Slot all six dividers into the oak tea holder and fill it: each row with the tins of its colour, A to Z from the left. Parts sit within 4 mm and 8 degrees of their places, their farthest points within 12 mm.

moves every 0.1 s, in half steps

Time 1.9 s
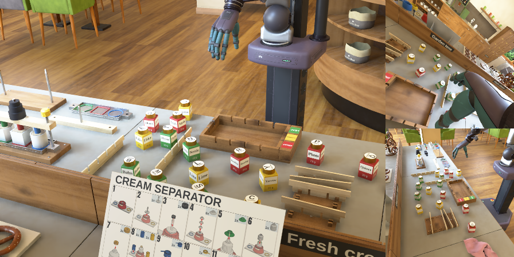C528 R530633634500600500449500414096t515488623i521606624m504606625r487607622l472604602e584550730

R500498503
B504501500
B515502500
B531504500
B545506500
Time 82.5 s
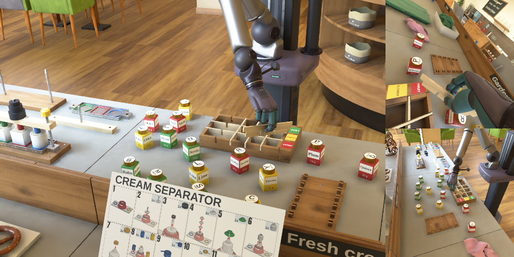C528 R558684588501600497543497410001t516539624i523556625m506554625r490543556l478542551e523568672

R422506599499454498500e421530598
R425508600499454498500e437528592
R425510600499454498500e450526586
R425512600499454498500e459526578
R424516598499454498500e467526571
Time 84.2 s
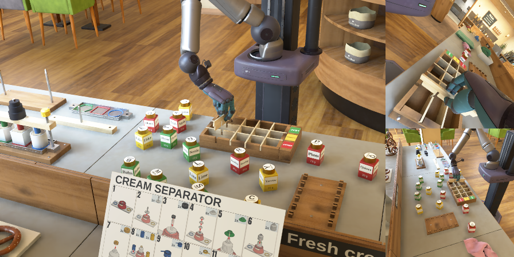C528 R525695632505600496592494461001t516539624i523556625m506554625r490543556l478542551e501583703

hold
hold
hold
R501498502503496495500
R498498501506494492500
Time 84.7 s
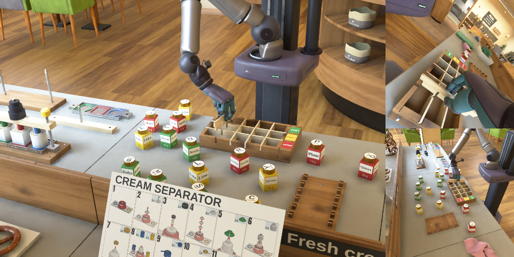C528 R525695632506600497592493462001t516539624i523556625m506554625r490543556l478542551e501583703

R497500500509490489500t498507498i499496499
R497504500509490489500
R499504498509490486500
R499506498508490488500t499509497
R498514501506492492500
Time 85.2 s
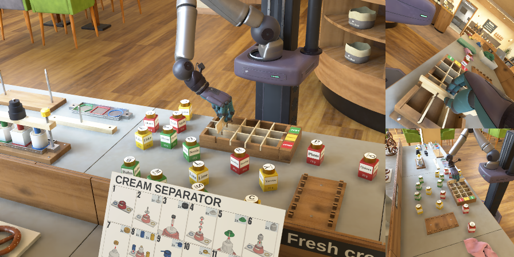C528 R525696632514599504594488468001t515539624i523555625m506554625r490543556l478542551e497588698

R501522502
R501528502
R501528502
R501526502
R501522502
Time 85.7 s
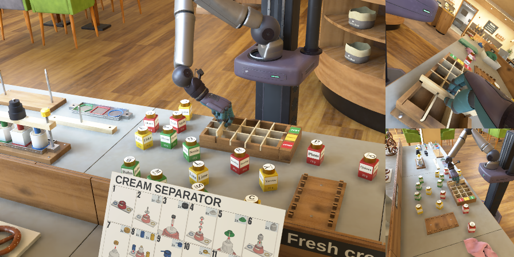C528 R525702632516599506594487469001t515539624i523556625m506554625r490543556l478542551e495592695

R501516502
R501512502
hold
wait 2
R501498502
R501496502501502502500
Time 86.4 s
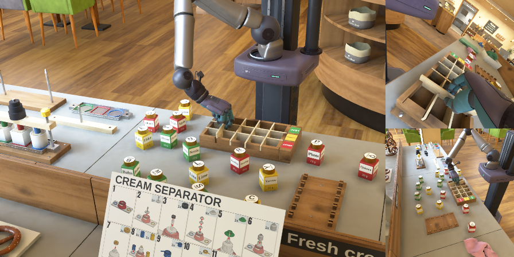C528 R525704632516599506594487469001t515539624i523556625m506554625r490543556l478542551e494594695

R503494500504506507500
R503494500503508513500
R503496500503508513500
hold
R501500502501502502500
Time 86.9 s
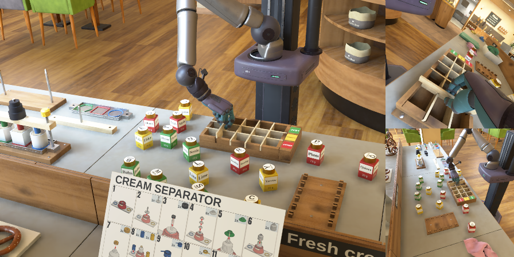C528 R525703632510599507593494465001t514539624i523556625m506555625r490543556l478542551e496590694

R501502502
R501506502
R501508502t501508497i500496498m499494497
hold
hold
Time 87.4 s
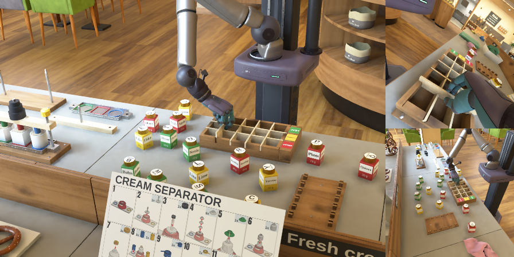C528 R525704632510599508593493465001t515539624i524555624m506554625r490543556l478542551e496591694

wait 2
Rt501511497m500494498
Rt501516494i498493497m500492496
Rt501517494m500491496
R501498502i498492497
R503498503
R503502503
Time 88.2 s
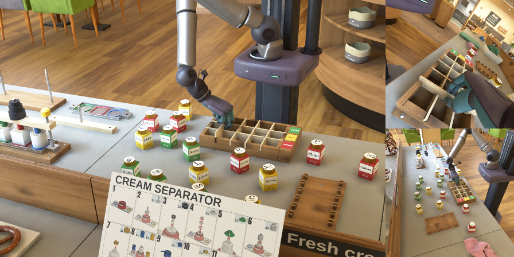C528 R525704632510599508593493465000t515540624i523555624m506554625r490543556l478542551e496591694

R503506503
R501510502
R501512502
R501512502
R501512502
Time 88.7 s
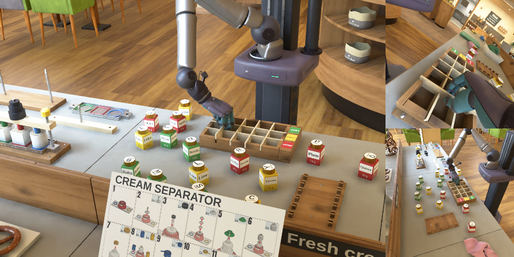C528 R525706632510599507593493465000t515539624i523555624m506554625r490543556l478542551e495592693

R500514500
R501514502
R501514502
R501512502
hold
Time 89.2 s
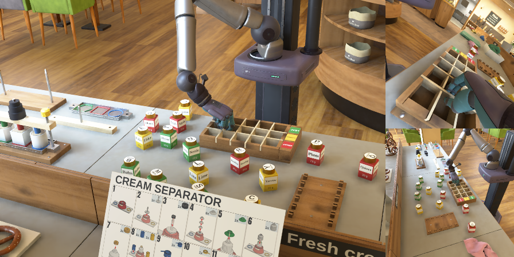C528 R525709632510599508593493465000t515540624i523555624m506554625r490543556l478542551e494594692

R501498502
hold
hold
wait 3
R500498503t501508497i500496499m500495498
Rt500501500i500499500m500499500
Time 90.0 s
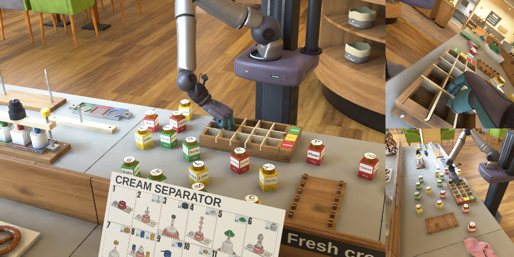C528 R525708632510599508593493465000t515539624i523555624m506554625r490543556l478542551e494594692

R500496503t500498500i500502500m500502500
R501494502t500496500i500504500m500504500
R501494502t500489500i501511500m500512499r500499502l500499501
R501494502t500478500i500523500m500522499r501497503l501498505
R501494502t500477500i500523501m500523500r500498506l500499503
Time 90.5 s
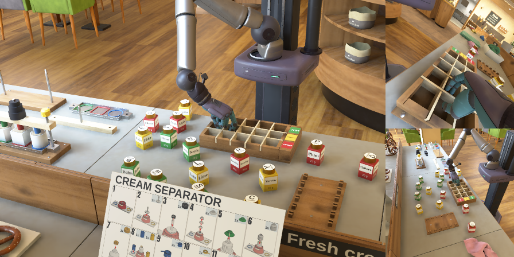C528 R525708632510599508593493465026t515527624i524568625m506568625r490541558l478541553e495593693

R501492502i500515500m500516500r500499504l501499505
R503484500t500492500l500500503
R501476502i500501500r500500502
R498462501500502500500m500503500r500500502l500500502
R491454505500508500500m500501500r500500502
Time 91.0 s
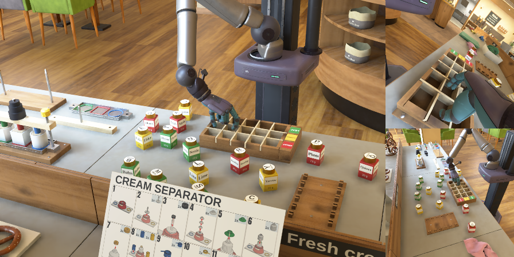C528 R525703632510599508593493464058t515510624i524583625m506584625r490540563l478540558e496590694

R478448511500518503500r500500502
R465448517500528503500r500500502l501499501
R454454524498536504500r500500502
R449462523498540504500
R447468525500542506500
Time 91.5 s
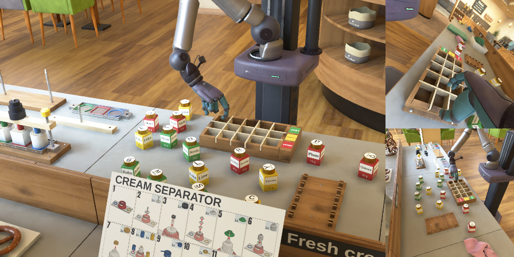C528 R516693636509600505582495443058t515510624i524583625m507584625r490540566l479539559e502581705

R447472525501544504500
R446476526501544504500
R446478526500544506500
R446480526500542506500
R446480526500542506500
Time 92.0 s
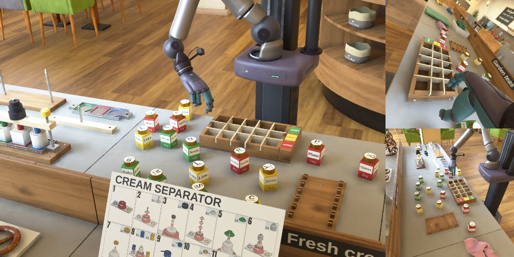C528 R503688641506600502559498419058t515510624i524583625m507584625r490540566l479539559e509575714

R446484526498542504500
R446486526498544504500
R447488525500544506500
R446492523500544506500
R446498523500544506500
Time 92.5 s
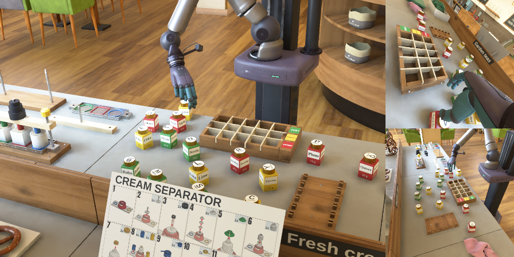C528 R492685646504600501533499406058t515510624i524583625m507584625r490540566l479539559e515572720

R447506525500542506500
R450518525500540506500
R457530521501534504500
R469540513500524503500
R484540506500514503500
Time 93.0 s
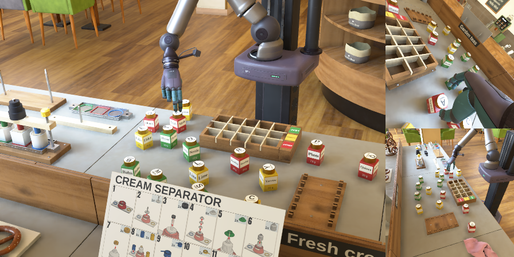C528 R481691650501600500504500400058t515510624i524583625m507584625r490540566l479539559e514573724

R494528502
hold
hold
R503500500500500500500
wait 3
R503514500t500505500i500495500m500495500
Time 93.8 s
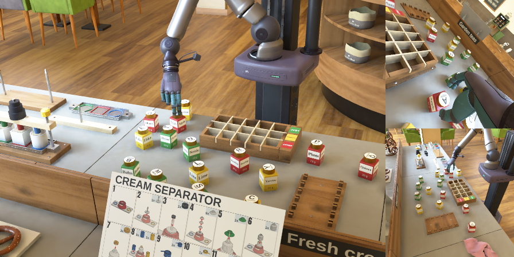C528 R481694651500600500502500400058t515510624i524583625m507584625r490540566l479539559e512576724

R503526500500502500500
R503534500t500505500i500495500m500495500
R501528502t500504500i500495500m500495500
R501518502t500504500i500495500m500496500
Rt500504500i500495500m500496500
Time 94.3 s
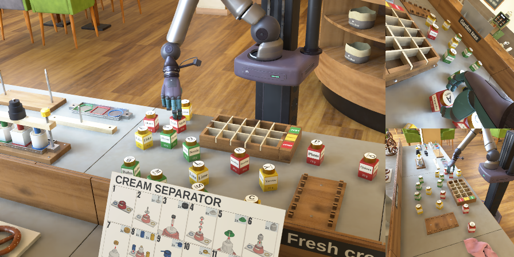C528 R481699651500600500501500400043t515517624i524575625m506576625r490540566l479539559e508580725

Rt500504500i500495500m500496500
Rt500504500i500495500m500496500
Rt500505500i500499500m500496501
Rt500505500m500496501
Rt500502500m500495500
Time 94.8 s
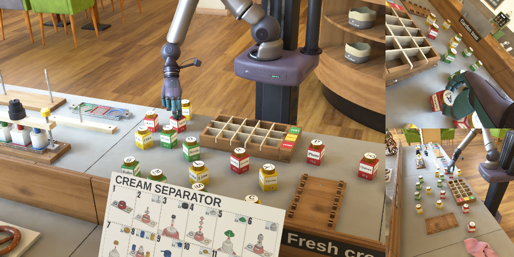C528 R481699651500600500501500400034t515521625i524571626m506570626r490540566l479539559e508580725

R503498500t500500499m500494500
R503492500t500506499i500497500m500497499
R503482500t501513498i499494499m500496498r500500498l500500498
R504464499t501516497i499493498m500496497r500500497
R510448494500498500500t500511498i499496499r500500497l501500497
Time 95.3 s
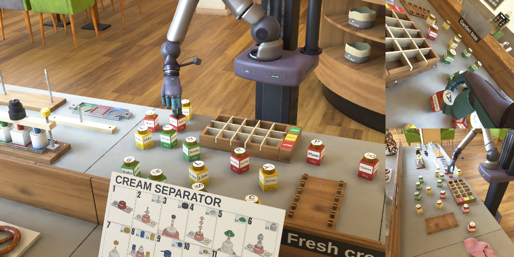C528 R481697651500600500501500400031t515523624i524569625m507569625r490540564l479539558e510578725

R534434481500496500500r500500497
R561428463500492500500r500500497l501501498
R586436449500490500500t501512498i500495499m499493499r500500497l500500498
R600446442500488500500t501513497i500494499m499493498r500500497l500500498
R606458437500486500500t501514497i499493499m500492498r500501497l500500498e545458461
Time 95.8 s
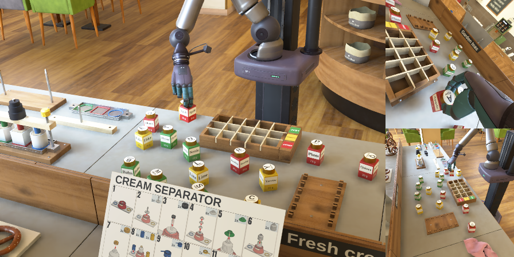C528 R494683643500600500507500400031t515523624i524569625m506569626r490540560l479540554e521567720

R608466435500486500500l500501498e540464457
R610472434500486500500r500501498l500501498e534470457
R612476434499486498500r500501498e530476458
R612478434497486500500
R612480434497486500500r499501499l500501499
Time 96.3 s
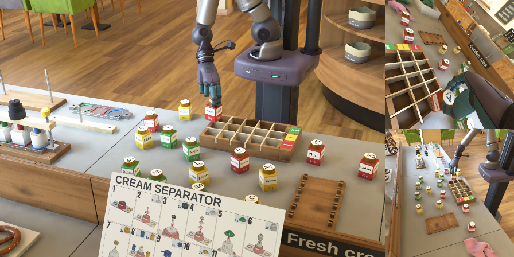C528 R518677628500600500518500402031t515523624i523569626m507569626r490541557l478541552e529560710

R611482435500486500500
R610484434500486500500
R611488433500486500500r500502500
R611490433497486500500
R611494433497486500500
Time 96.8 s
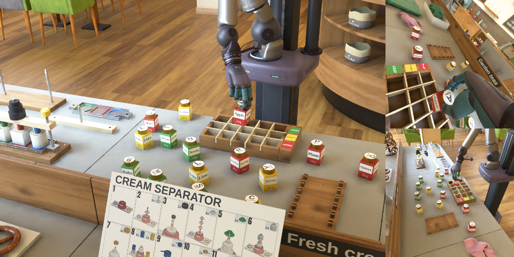C528 R542674613499600500528500404031t515523624i523569626m507569626r490543556l478542551e534557697

R608500435497486500500
R600512442500488500500
R586522452500490500500
R556534467
R529538485
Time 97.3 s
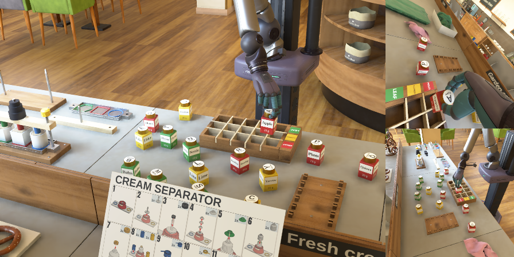C528 R563677600499600500536500407031t515523624i523569626m507569626r490543556l478542551e537558681

R507528496
R501512502
R500502503
hold
hold
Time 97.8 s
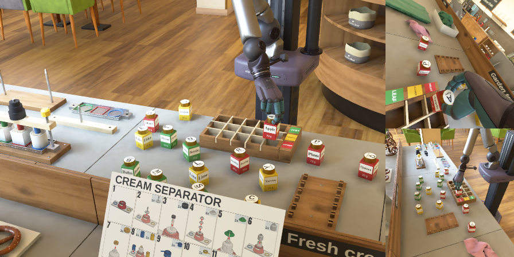C528 R564681600499600499536500407031t515523624i523569626m507569626r490543556l478542551e534560677

hold
hold
hold
R497498503
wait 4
R500508503499498493500
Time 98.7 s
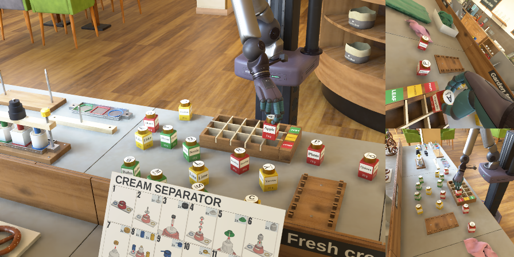C528 R564681600499600499536500407031t515523624i523569626m507569626r490543556l478542551e534560677

R500518503499496487500
R498528504
R500530503
R500534503
R501536502
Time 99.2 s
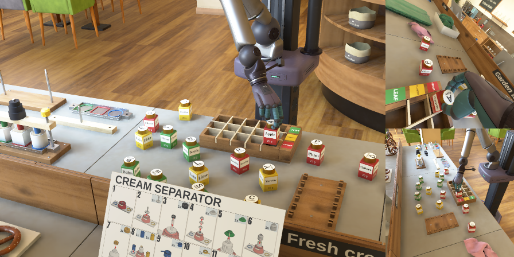C528 R564687600505600499538497407031t515523624i523569626m507569626r490543556l478542551e523567674

R500542503
R501544502
R500540503
R500530503
R500516503
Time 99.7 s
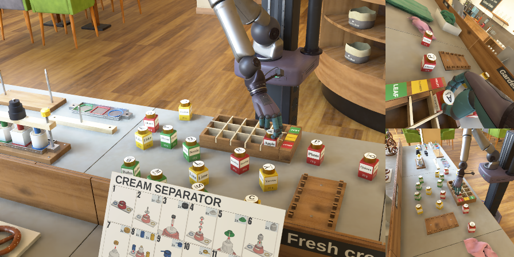C528 R564696600505600499538497407031t515523624i523569626m507569626r490543556l478542551e516575669

hold
hold
hold
Rt500507499i500497499m500496499
R501496502t499500500i500499500m500499500
R501494502t500498500i500502500m500502500
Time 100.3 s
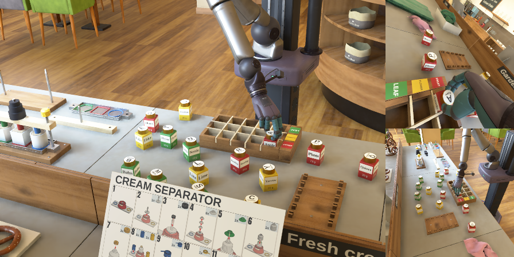C528 R564697600505600499538497407032t515522625i524569626m507569626r490543556l478542551e515576668

R501492502t500496500i500505500m500504500
R500484503t501491500i500512500m500511500r500499502l500499501
R498476504t500489500i500513500m500513500r500498506l501497503
R492460507t500492500i500508500r500499504l501498505
R479448513m500503500r500497504l500499503
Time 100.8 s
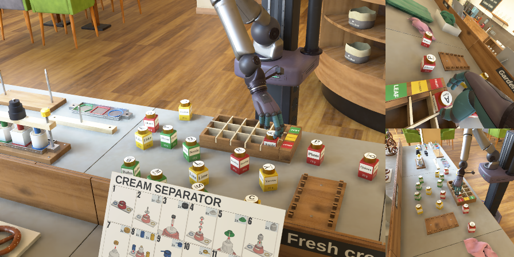C528 R564693600505600499538497407055t515512625i524582626m507582626r490542560l478539553e518573671

R449444526t500499500r500498504l500500502
R419450541500498500500l500500502
R393462553500496500500m500500499e494480600
R382474560501494502500r500501502l501500502e490490596
R380482560e488498587
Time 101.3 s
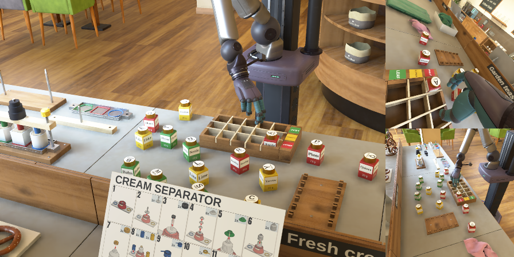C528 R546683608505600499540497408058t515510625i524583626m507583625r490540565l478539557e519566690

R378490561501496502500l501500502e486504578
R378494561501496502500
R378498561500496503500l500500501
R379500562500496503500
R379502562500496503500
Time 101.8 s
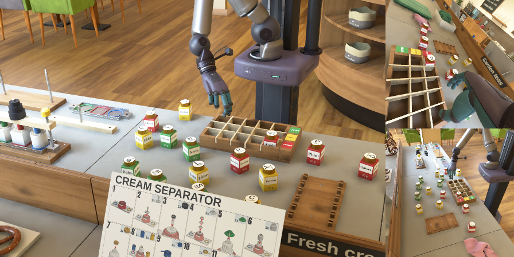C528 R519681622503600499542498409058t515510625i524583626m507583625r490540566l479539559e516568706

R379504562501494502500
R378506561
R380508560501496502500
R380508560500496503500
R381510561500496503500
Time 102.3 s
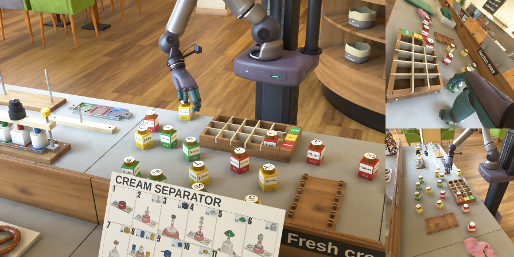C528 R492683635502600499546498411058t515510625i524583626m507583625r490540566l479539559e510575715

R381512561500496503500
R381516561501496502500
R382518560501496502500
R390524556501496502500
R400530550500496503500
